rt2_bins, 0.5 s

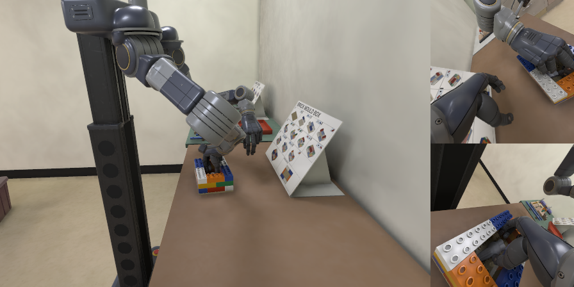R 254 -8 39, -2 15 -99, -54 83 14, 47, tips 15 15 125, 24 78 126, 6 78 126, -10 42 64, -22 40 57. L 402 60 107, 0 0 -100, -17 99 0, 59, tips 15 -10 124, 24 -83 125, 7 -84 125, -10 -40 66, -22 -39 59. Base. Camera 293 -917 465, -2 95 -32, 100 1 -3

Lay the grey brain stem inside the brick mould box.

0 128 128 162 128 128 128 130 128 128 128 128 128 128 128 128 128 128 127 129 128 128 129 128 128 128 128 128 128 99 128 128 128 128 128 128 128 128 128 128 128 128 128 128 128 128 128 128
